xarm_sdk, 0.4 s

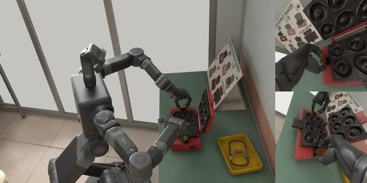R 423 -289 88, 0 -1 -100, 78 63 -1, 33, tips 15 23 124, 23 71 125, 7 71 126, -10 40 65, -22 40 58. L 520 -51 90, 0 -1 -100, -99 11 0, 32, tips 15 -23 124, 24 -70 125, 7 -71 125, -10 -41 65, -22 -40 58. Base. Camera -36 -1360 1372, 17 76 -62, 94 -31 -12
right.set_servo_cartesian([423.0, -288.7, 88.3, -179.6, 0.4, 129.1])
right.set_gripper_position(289)
right.move_thumb(15.1, 23.2, 124.4)
right.move_index(23.4, 70.7, 125.0)
right.move_middle(6.8, 70.9, 125.6)
right.move_ring(-9.8, 40.1, 65.4)
right.move_little(-21.8, 39.9, 58.1)
left.set_servo_cartesian([519.7, -50.5, 89.9, -179.9, -0.6, -96.0])
left.set_gripper_position(286)
left.move_thumb(15.1, -23.2, 124.1)
left.move_index(24.0, -70.4, 125.2)
left.move_middle(6.9, -70.6, 124.8)
left.move_ring(-9.8, -41.0, 64.9)
left.move_little(-21.8, -39.8, 58.0)
base.move(0.0, 0.0, 0.0)

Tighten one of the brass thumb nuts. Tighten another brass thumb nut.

right.set_servo_cartesian([423.4, -288.5, 86.7, -179.8, 0.1, 164.9])
right.set_gripper_position(177)
right.move_thumb(15.1, 29.2, 124.4)
right.move_index(23.4, 60.1, 125.3)
right.move_middle(6.8, 64.9, 125.6)
right.move_ring(-9.9, 40.2, 65.1)
right.move_little(-20.8, 38.9, 59.1)
left.set_servo_cartesian([519.8, -50.1, 87.8, -179.9, -0.1, -60.2])
left.set_gripper_position(136)
left.move_thumb(15.1, -33.2, 124.1)
left.move_index(24.0, -60.4, 125.2)
left.move_middle(5.9, -60.6, 124.8)
left.move_ring(-9.8, -40.0, 65.9)
left.move_little(-20.8, -38.8, 60.0)
base.move(-0.1, 0.0, 0.0)
